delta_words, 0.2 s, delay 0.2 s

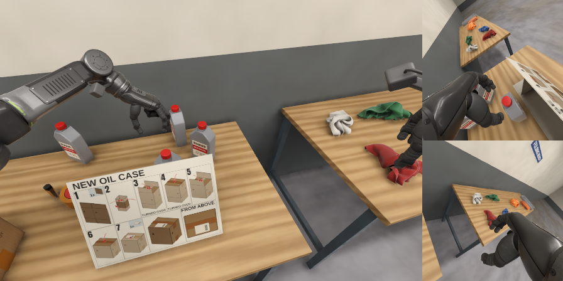R 366 264 255, 9 99 11, 64 -14 75, 58, tips 15 10 125, 24 83 125, 6 83 125, -10 40 66, -22 39 60. L -188 401 477, 3 99 -14, -97 0 -22, 58, tips 15 -10 124, 23 -83 126, 6 -83 125, -10 -40 66, -22 -39 60. Base. Head 0 43. Camera 1483, 0 69 72, 100 0 0

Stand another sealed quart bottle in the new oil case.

R right 1 open 1t500500500i500500500m500501500r500500500l500500500 L right 25 down 75 away 2 cw 12 open 1t500500500i500500500m500500500r500499499l500500500 B500500500 E499500
